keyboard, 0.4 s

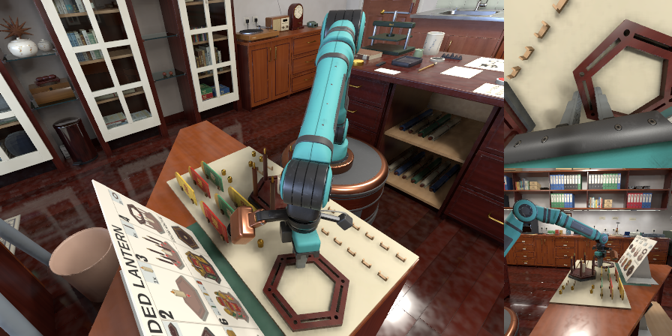R 83 524 361, 0 100 1, 9 1 -100, 25. Base. Camera 546, -3 58 81, 100 5 0

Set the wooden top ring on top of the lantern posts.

> r40 w3 x25
